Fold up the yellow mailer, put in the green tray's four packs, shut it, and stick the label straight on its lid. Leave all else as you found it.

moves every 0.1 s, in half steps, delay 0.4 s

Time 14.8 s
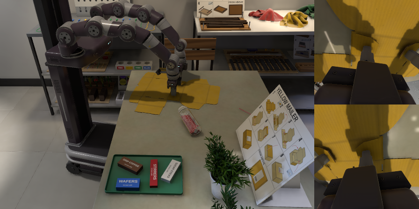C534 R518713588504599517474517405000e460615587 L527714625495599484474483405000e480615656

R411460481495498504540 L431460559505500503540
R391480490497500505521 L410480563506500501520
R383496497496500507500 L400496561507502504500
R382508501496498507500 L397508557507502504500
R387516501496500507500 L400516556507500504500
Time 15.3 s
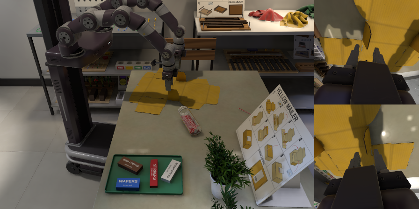C534 R509695580503599515474515405050e456596583 L524696637495599486474485405052e478596662

R391528499496500507500 L407530553507500504500
R400540500496500507500 L413544550507500504500
R420546501496500507500e497506498 L429546539505500503500e511514502
R442542500497498505500 L448540527505500503500
R469524500498498503500 L472524516
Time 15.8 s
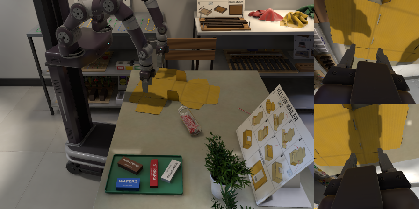C534 R478697579499599511474511404060e445580582 L498698653493599491474490404060e469580668

R488506500
hold
hold
R496528500e520524494 L497528501e499500502
R495554497 L497554501e519550493
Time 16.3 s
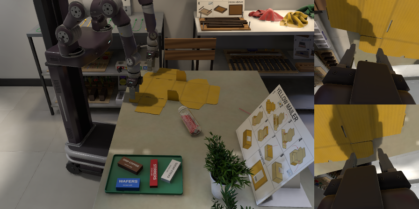C534 R463707579495599509474507404060e444583580 L484708660491599495474493404060e470583669

R498548499 L499550497e521546492
R501528505 L499528495
R502510520 L492510483
R503502530 L489506472
R504500524 L491502476499502502500
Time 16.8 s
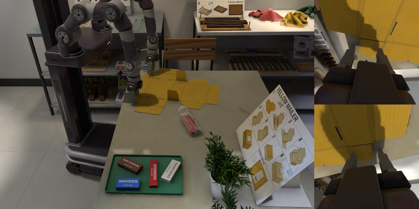C534 R462714579494599509474507404060e447588579 L483715660490599495474493404060e472588669

R504494509 L497496486
R504486509 L498488487
R503478511503500499500 L498478487
R503472514500500507500 L497472486503500507500
R503470518498500515500 L493470484512500512500
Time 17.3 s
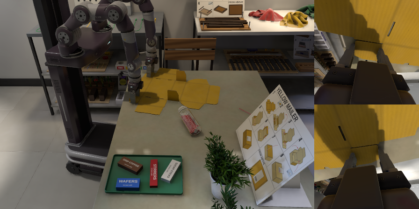C534 R463716582494600507474505404064e449591582 L482717658492600498474496404064e473591664

R505476522491500518500 L495474481518500513500
R505480522484500518500 L496480479523500509500
R505486522478500517500 L496486479527500502500
R504490516478498513500 L498490485525500497500
R496496484502498501500 L507494519500500500500
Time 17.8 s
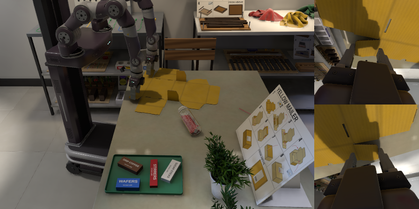C534 R463709583486599502473498404063e449587585 L482710656487599506474502404062e471587662

R484500441529500492500 L515498560474500508500
R476502420537500490500 L518504581463500510500
R477506418535500489500 L519508580464500509500
R485506451521498492500 L512506549479500504500
R493502484507498497500 L503500518493500500500
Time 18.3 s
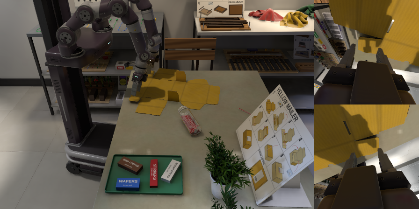C534 R463707582476597492474485405060e451587593 L483707657483597519474515405060e469587655

R498498499
R499498502499500502460 L498498499500500500460
R499498502500500500460 L498498499500500500460
R500498500500500500460 L498498499500500500460
R500498500500500500480 L497498501500500500476
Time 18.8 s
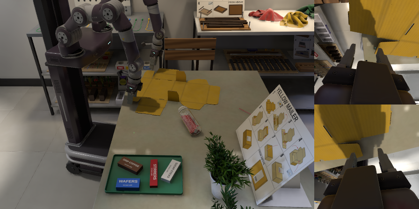C534 R459708569482598512474507404060e446587572 L486709671479598499474493404060e476586676

hold
hold
R497504501 L498504499
R497530501 L498530499
R498554503 L499554497
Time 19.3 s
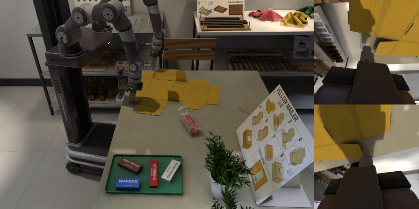C534 R460708569482598512473507404000e446587572 L486709670478598499474493404000e476586676

R502538515 L497540486
R506510525 L491512476
R505492519504500498500 L490494478496500500500
R502484513507500497500 L494486487490502501500
R503476511511500497500 L497476489486500503500
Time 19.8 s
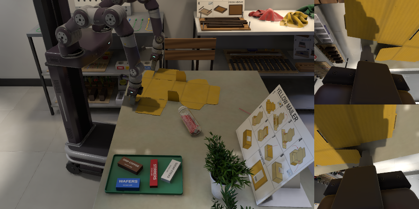C534 R459716570481597512474507404000e449592571 L486716670478598499474493404000e478592675

R502468515514500497500 L495468485488500504500
R504464521509500496500 L494464480492500502500
R503464525505500499500 L491462476495500501500
R506470532 L488468469
R509474536 L489476465
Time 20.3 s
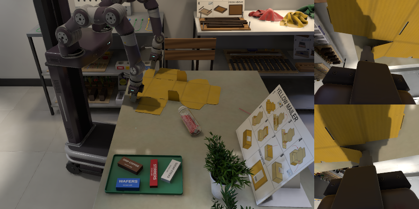C534 R461712574483597518474514404000e449591573 L485713665477597493474486404000e477591674

R509480538 L488482462
R510486541 L487486459
R509494543 L487492459
R509498543 L487498459
R508506540 L487506459
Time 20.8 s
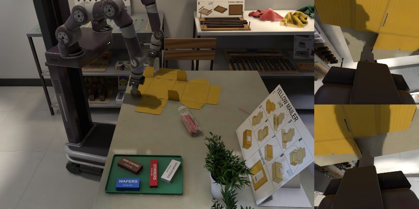C534 R463704582484596521474517405000e447584577 L483705657476596490474483405000e473584670

R508514540 L487514459
R508522537 L488522462
R508528533 L491528469
R506530525 L493530477
R504528516 L494528482
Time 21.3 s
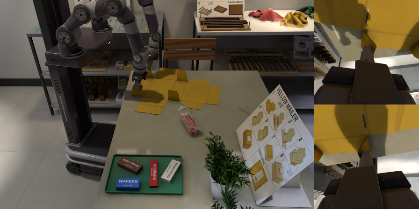C534 R466704594484596521474517405000e448584586 L479705645476596490474484405000e470583662

R501522510 L495522490
R499516506 L496516495
R498508503
hold
hold
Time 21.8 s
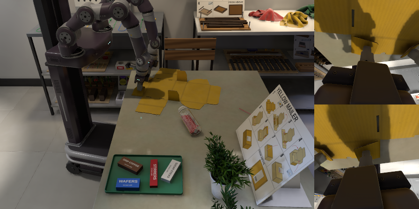C534 R468711601484596522474517405000e452590591 L477713638475596490474483405000e471591655

hold
R493468484 L502470515
R491438469 L509438531
R490426463498500496500 L512424538500500496500
R495428457492502493540 L517428538502500489540
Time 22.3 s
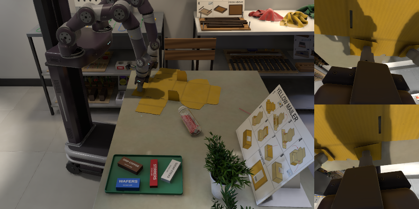C534 R468713602484596522474517405000e453592591 L477714638476596490474483405000e471592655

R516444435491502492540 L546444547503498488540
R539466413491500492540 L578466557505498489540
R550496402491500492526 L594494562505500489520
R552518398491502492500 L595516563505498489500
R541534398492502490500 L588534567503498488500
